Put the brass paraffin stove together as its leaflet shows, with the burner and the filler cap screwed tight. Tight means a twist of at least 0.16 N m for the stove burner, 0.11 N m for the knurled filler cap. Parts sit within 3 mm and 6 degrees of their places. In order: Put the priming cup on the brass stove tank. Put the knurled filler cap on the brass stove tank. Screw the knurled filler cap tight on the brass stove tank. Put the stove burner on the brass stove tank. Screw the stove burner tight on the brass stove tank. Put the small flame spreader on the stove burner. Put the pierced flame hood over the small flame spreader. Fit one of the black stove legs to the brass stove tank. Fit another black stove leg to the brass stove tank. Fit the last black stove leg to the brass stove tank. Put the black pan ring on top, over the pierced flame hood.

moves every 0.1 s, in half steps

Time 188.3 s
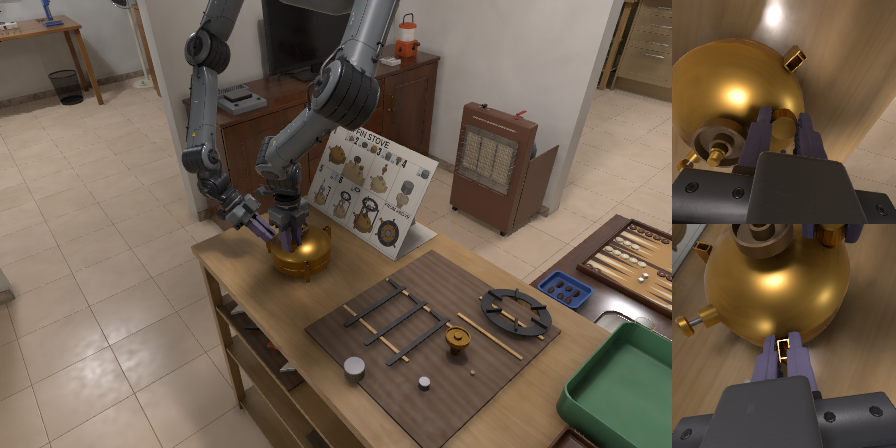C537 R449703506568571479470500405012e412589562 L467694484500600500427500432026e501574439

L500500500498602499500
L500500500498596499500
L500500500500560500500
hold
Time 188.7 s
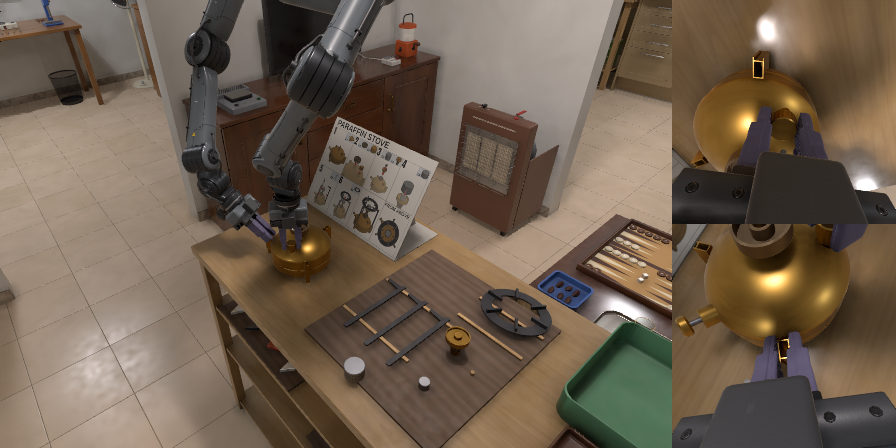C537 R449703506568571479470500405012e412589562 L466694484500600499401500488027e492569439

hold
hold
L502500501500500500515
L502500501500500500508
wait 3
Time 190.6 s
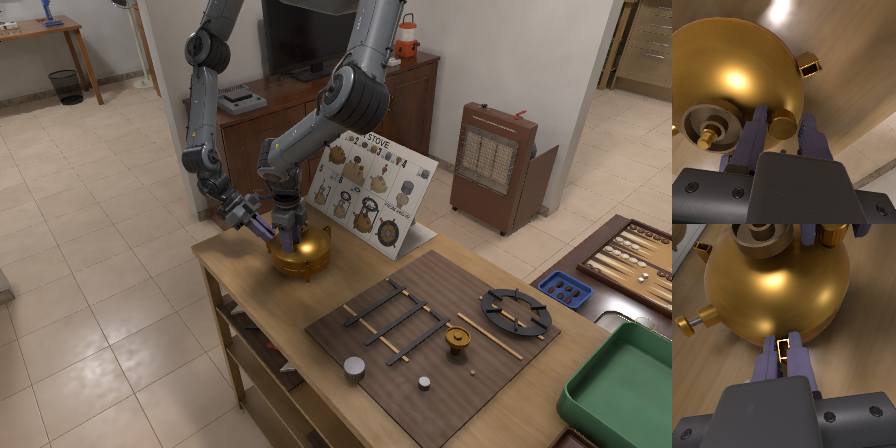C537 R449703506568571479470500405012e412589562 L467694484500600499462500407034e507577440

hold
L500500500500502500466
hold
hold
hold
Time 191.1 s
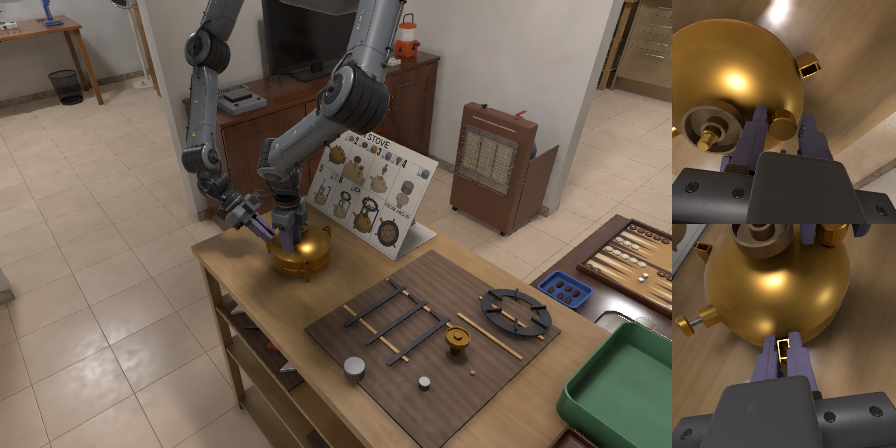C537 R449703506568571479470500405012e412589562 L467694484500600499462500408034e507577440

hold
hold
L498500499500506500500
L498500499500544500500
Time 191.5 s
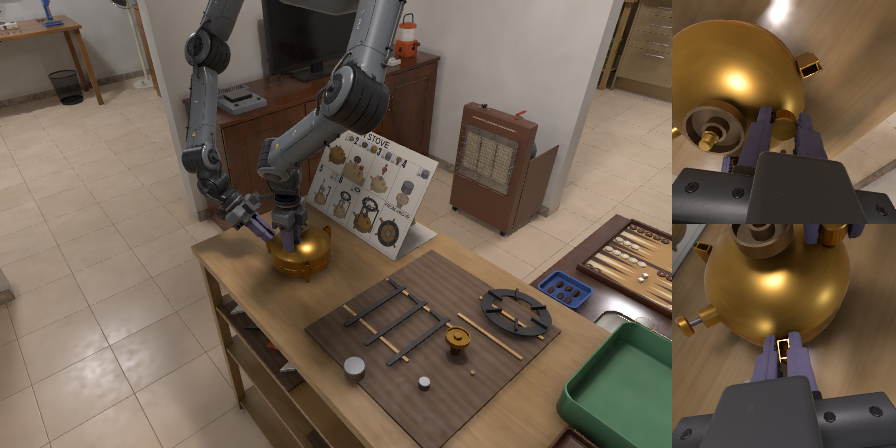C537 R449703506568571479470500405012e412589562 L467694484500600500460500408026e507577440

L500500500500584500500
L500500500500602500500
L500498500500604500500
L499498502500604500500
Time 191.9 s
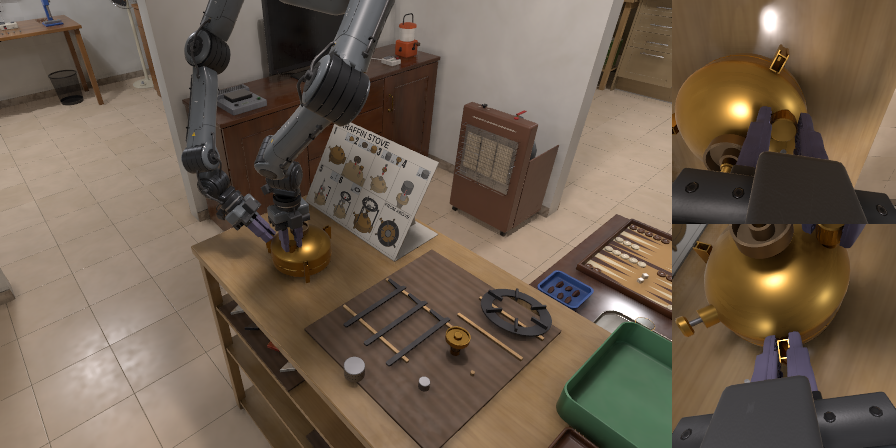C537 R449703506568571479470500405012e412589562 L467694484500600500410500457027e497571439

L499500502500596500500
L501500498498560499500
hold
hold
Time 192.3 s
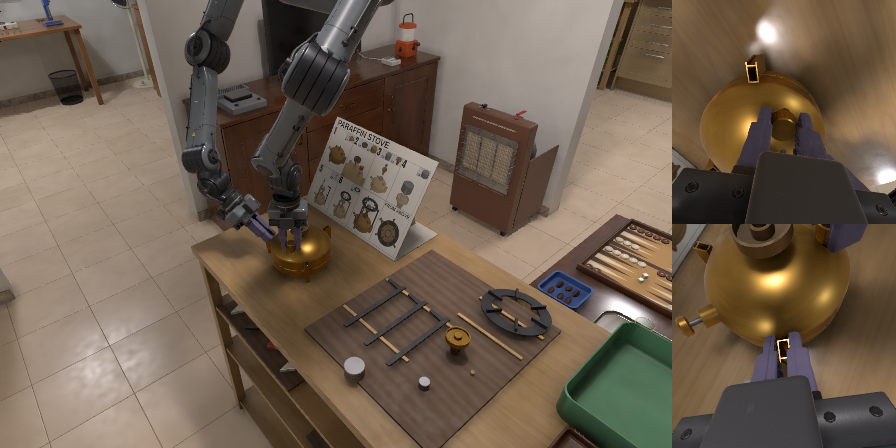C537 R449703506568571479470500405012e412589562 L466694484500600499400500501026e490568440

hold
hold
L503500500500502500515
L503500500500502500508
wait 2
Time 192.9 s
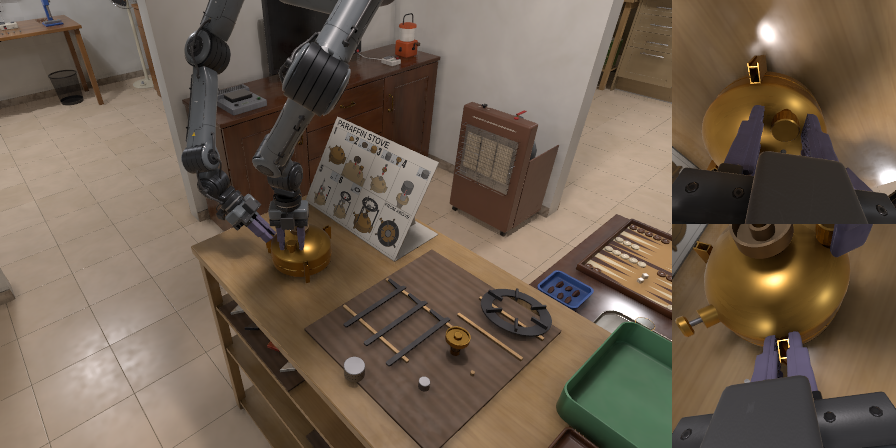C537 R449703506568571479470500405012e412589562 L467694484500600499400500502040e491568439

hold
hold
L499494502500488500500
L499484502500470500500
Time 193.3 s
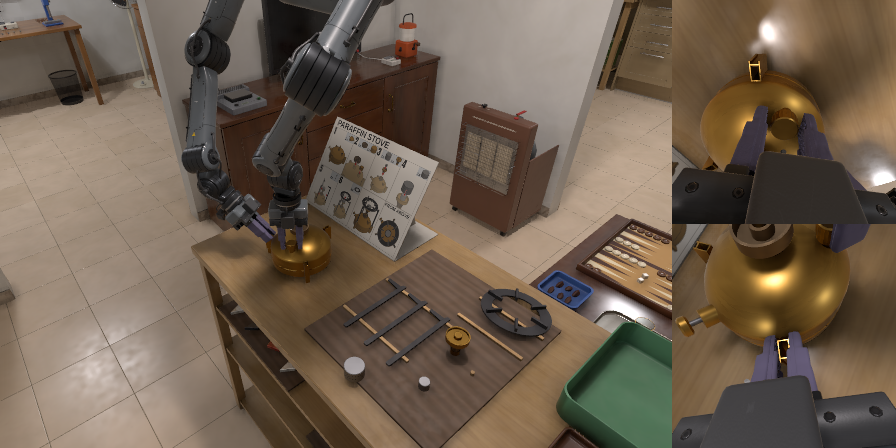C537 R449703506568571479470500405012e412589562 L467693484500600499400500495034e491568439

L499472502500450500500
L499460502500432500500
L500452500500422500500
L500450500500418500500
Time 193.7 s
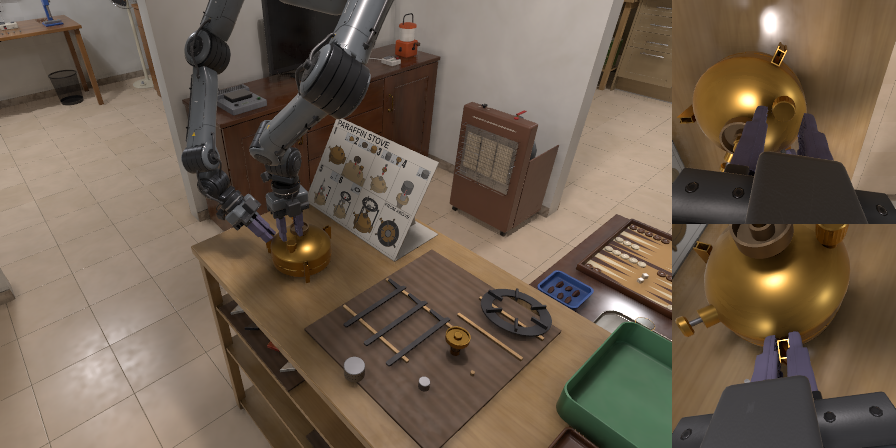C537 R449703506568571479470500405012e412589562 L467683484500600499417500445034e498567435

L511460491500418500500
L531476476500418500500
L550488464500416500500
L561498457502416501500
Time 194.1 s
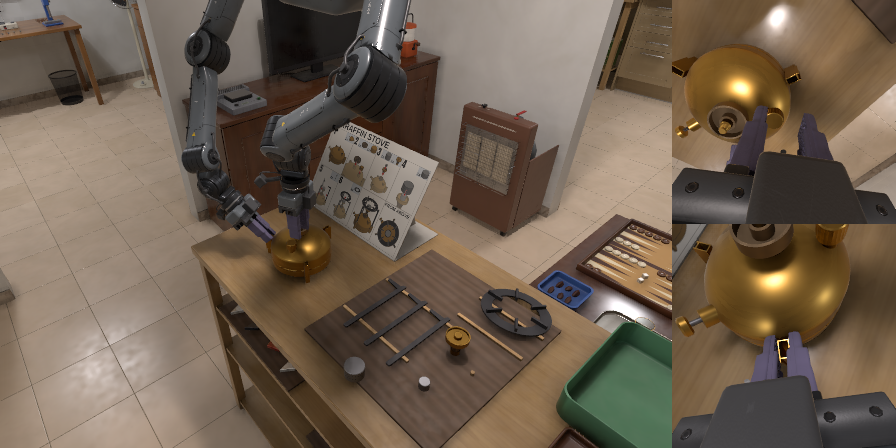C537 R449703506568571479470500405012e412589562 L475678478500600500467500406034e513567430

L565502453502418501500
L565502453500418500500e584482483
L565502453500418500500
L565502453500420500500
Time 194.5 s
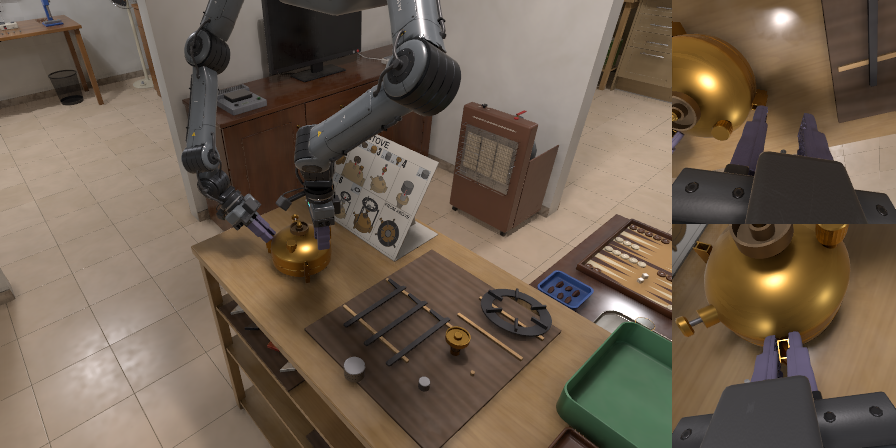C537 R449703506568571479470500405012e412589562 L490679467500600500530500405034e533564426

L566504451500418500500
L565504453500418500500
L566502451500418500500
L566502451500418500500
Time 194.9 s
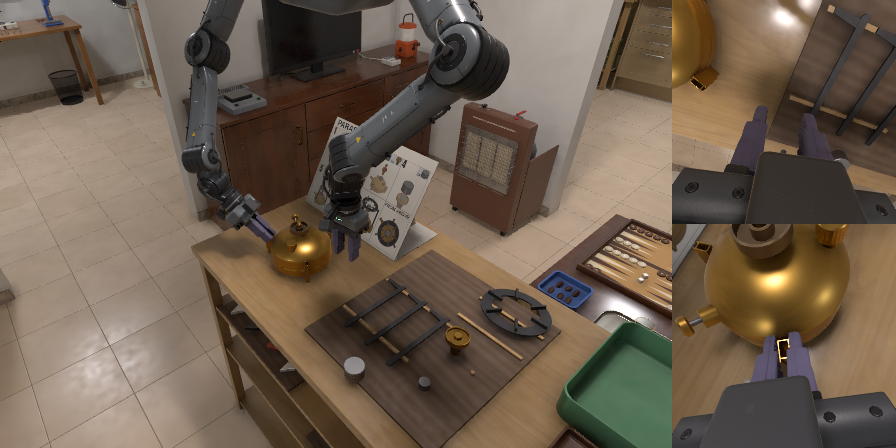C537 R449703506568571479470500405012e412589562 L505679456500600500581500442034e550558426

L566502451502418501500
L565502453500418500500
L565502453500420500500
L563502451500418500500
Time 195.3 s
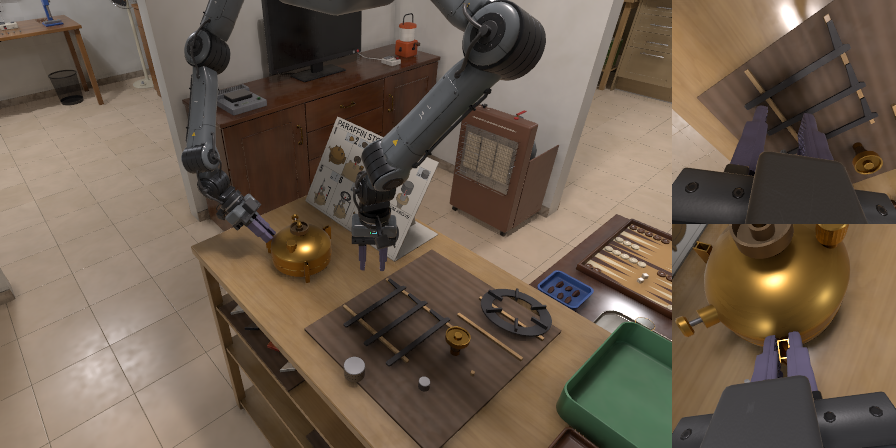C537 R449703506568571479470500405012e412589562 L519680446500600501600500502034e562551428

L566502448500418500500
L566502451500418500500
L566502451500418500500
L565502453500418500500
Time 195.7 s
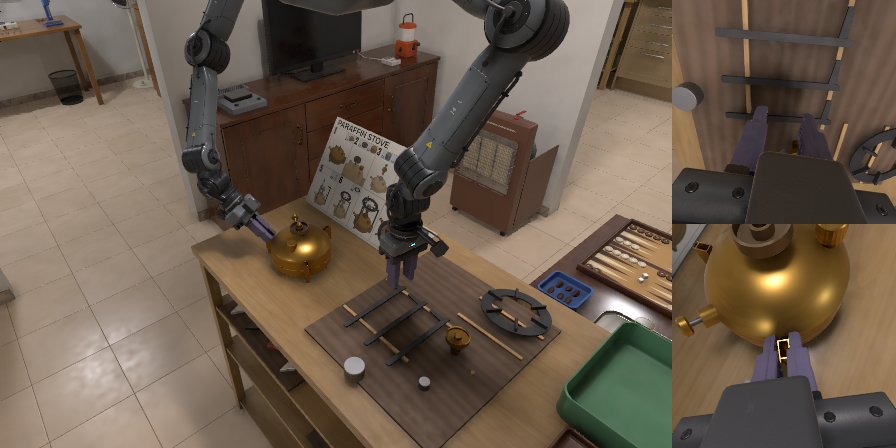C537 R449703506568571479470500405012e412589562 L532680436499600500584500555034e570545429

L565502453500418500500
L566502451501418498500
L567510450501422498500
L567522453500428500500e500502500
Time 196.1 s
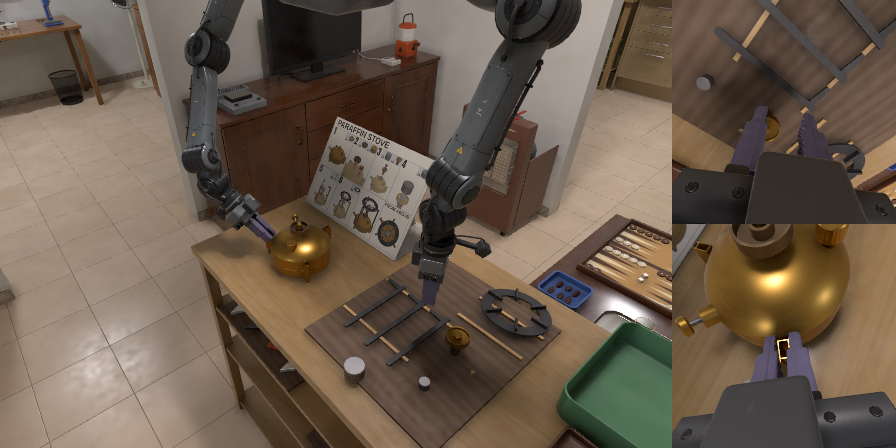C537 R449703506568571479470500405012e412589562 L549682424500600501529499596034e574541431

L563532454500440500500
L556540456500454500500
L547540467500466500500
L534532476498478499500
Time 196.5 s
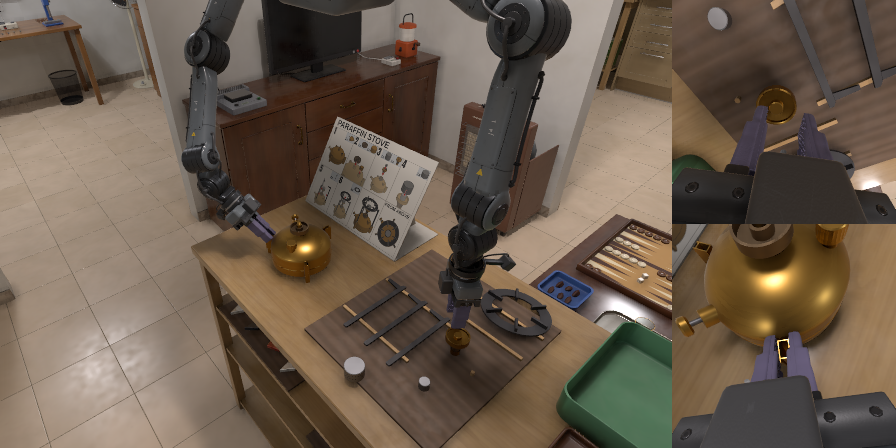C537 R449703506568571479470500405012e411589562 L560690416499600501498499600034e572547431

L520518486498488499500
L507508495
hold
L497500500500500500500
hold
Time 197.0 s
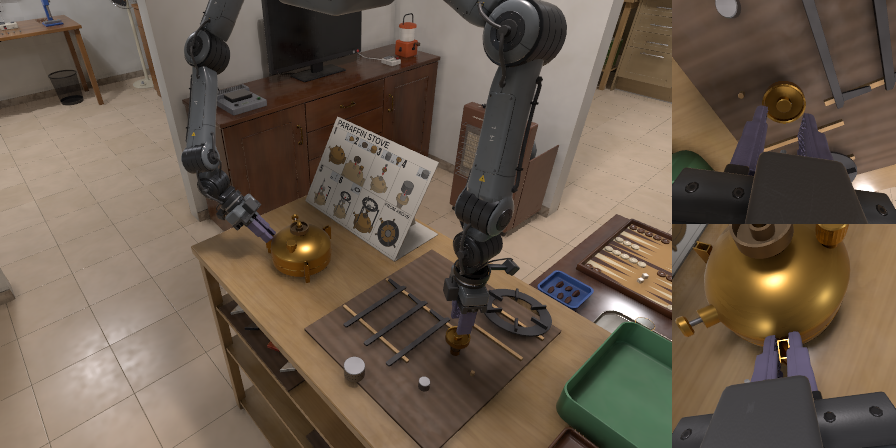C537 R449703506568571479470500405012e411589562 L563692414500600500492500600034e571549432

hold
hold
L502508501500500500539
L502518501
L499524502
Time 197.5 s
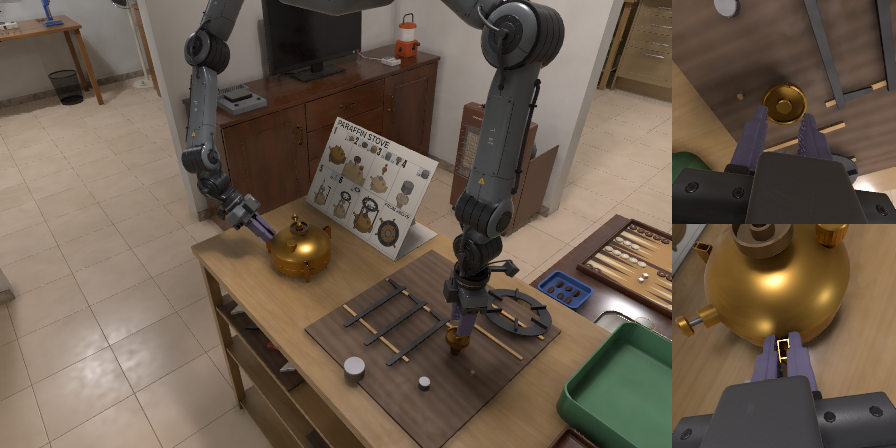C537 R449703506568571479470500405012e411589562 L563693414500600500492500600034e570551432

L499528502
L500528503
L502526501498500499500
L500524500
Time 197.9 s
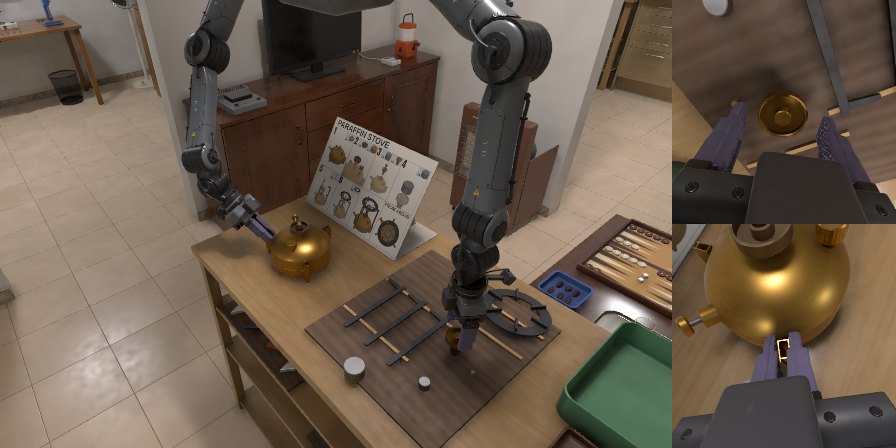C537 R449703506568571479470500405012e411589562 L563700414500600500492500600073e568557433

L500522500
L500518500
L499514502
hold
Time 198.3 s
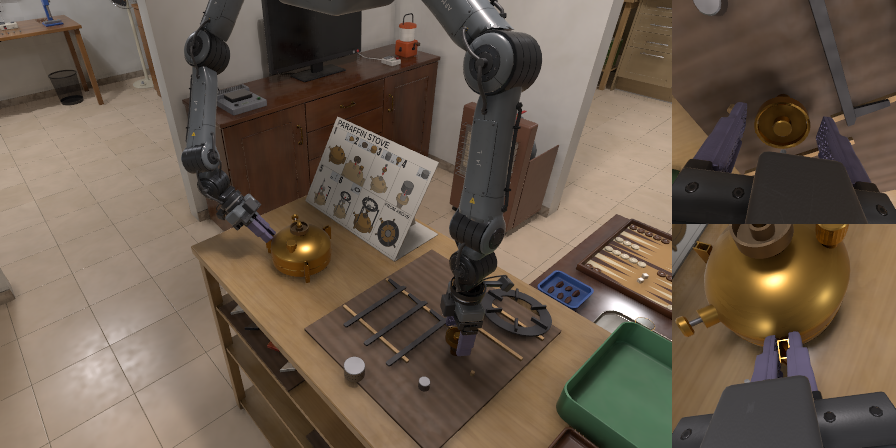C537 R449703506568571479470500405012e411589562 L563704414500600500492500600073e566561435

L500502500
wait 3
L500500500500500500460
L500500500500500500460
L500500500500500500460
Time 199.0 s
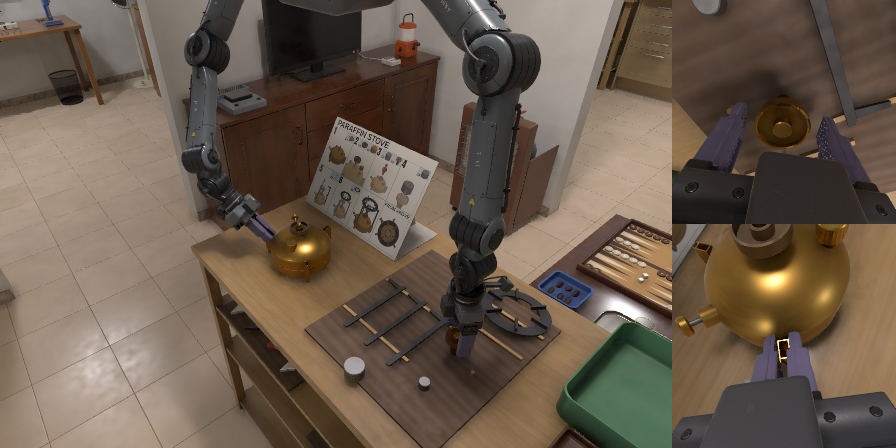C537 R449703506568571479470500405012e411589562 L563705414500600500492500600069e566562435

L500500500500500500460
L500500500500500500460
L500500500500500500490
L500486500500500500490
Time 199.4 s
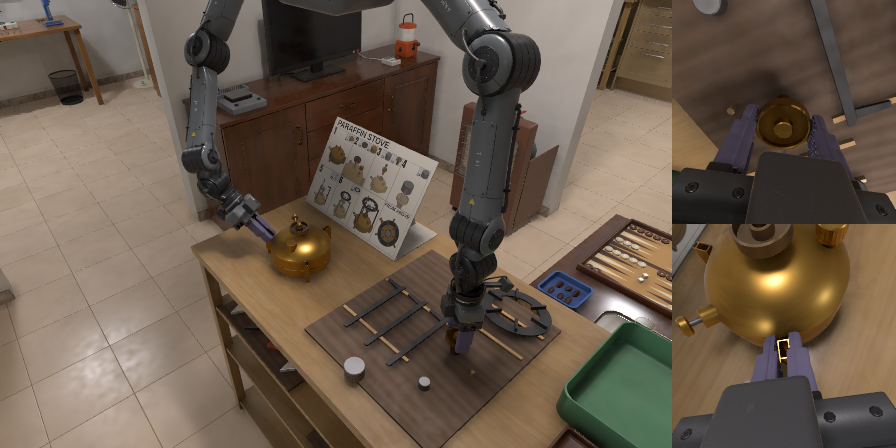C537 R449703506568571479470500405012e411589562 L563704414500600500492500600052e566562435

L500462500500500500490
L491440508500492500500
L472428523500480500500
L452436543502464501500
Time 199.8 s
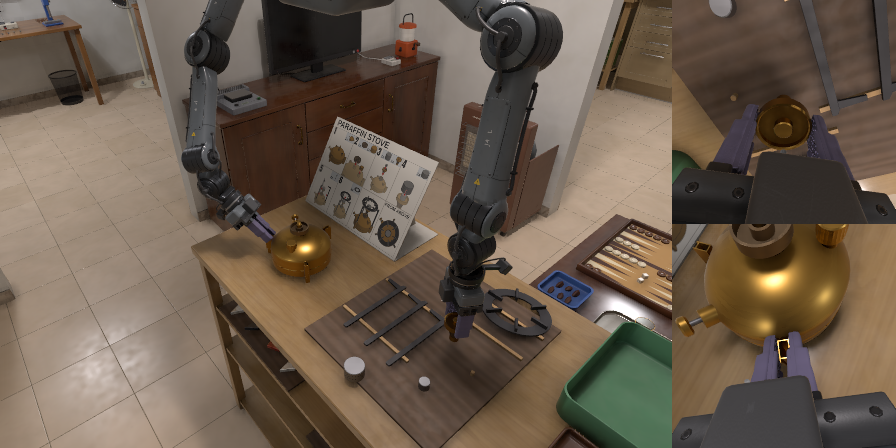C537 R449703506568571479470500405012e411589562 L560693417500600499485501599052e571549432

L435456560502448501500
L423472571502440501500
L422476572500440500500
L422476572501440498500
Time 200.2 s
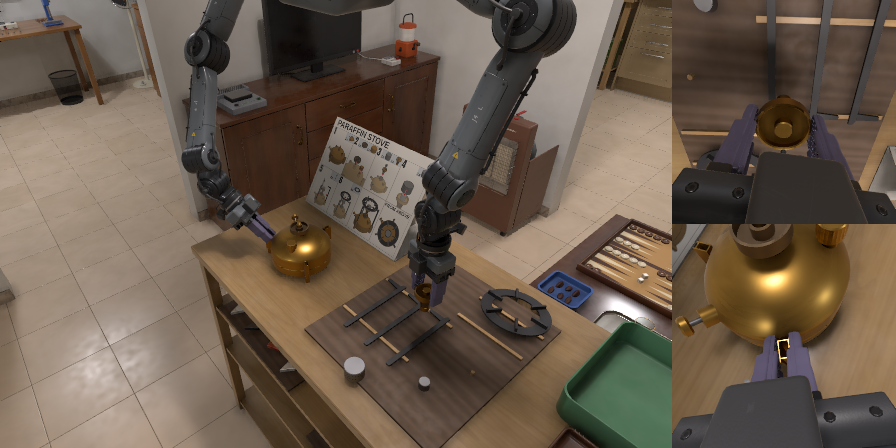C537 R449703506568571479470500405012e412589562 L544684431500600499444501583052e574545432

L422476572503438500500e484510494
L422474572502438501500
L423474571500438500500
L425476575500438500500
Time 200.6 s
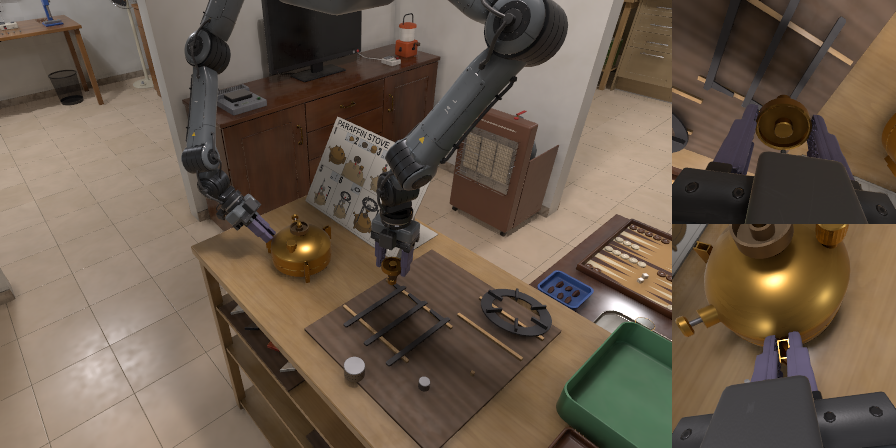C537 R449703506568571479470500405012e412589562 L527679447500600500412500548052e570548431

L422476572500436500500
L428478565502440501500
L439482553502450501500
L447484549500456500500
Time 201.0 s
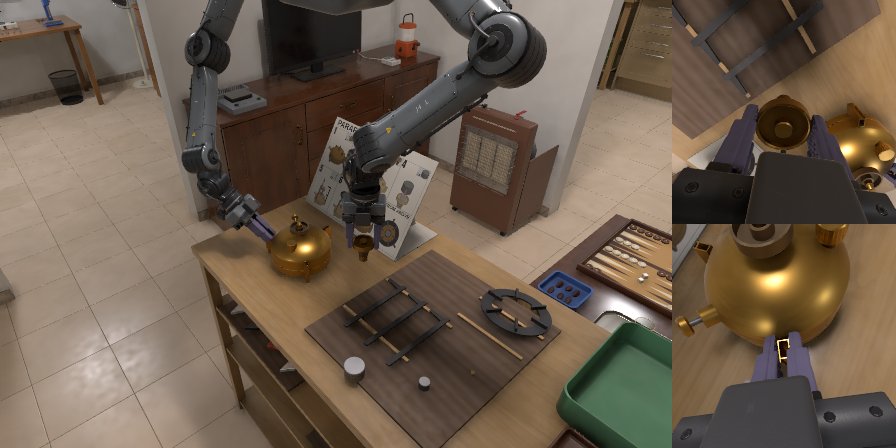C537 R449703506568571479470500405012e412589562 L511674461500600500400500506052e565557432

L451486545500464500500e497554531
L461490533502474501500e527564560
L482494521500480500500e542560573
L484494515500482500500e537558580
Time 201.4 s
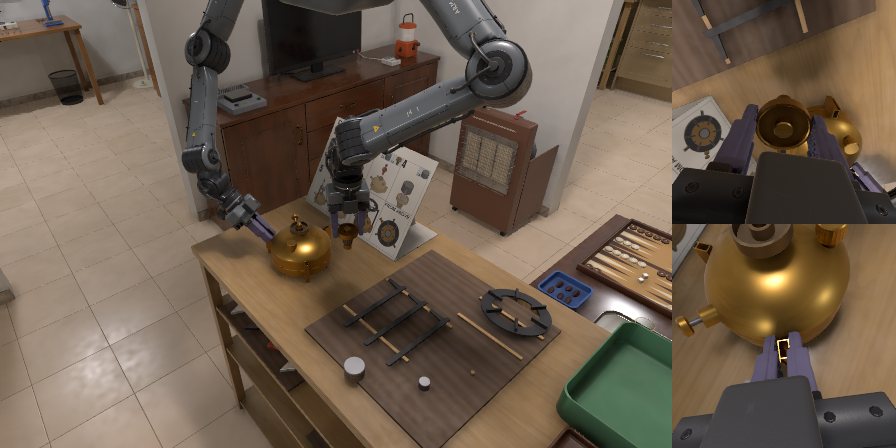C537 R449703506568571479470500405012e412589562 L503672469500600501401500483052e569569443

L481494513500484500500e527556582
L481494513498484499500e519556582
L483494514498484499500e510552583
L481496516499484502500e505546583
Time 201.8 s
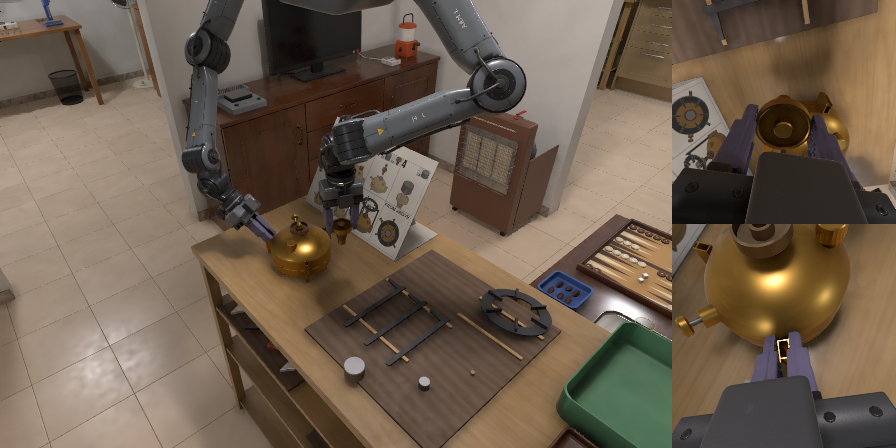C537 R449703506568571479470500405012e412589562 L500670472500600501404500472052e573581461

L480494517499482502500e498546588
L471492525500476500500e482558622
L463490531500468500500e463562650
L462488538498464499500e452550644
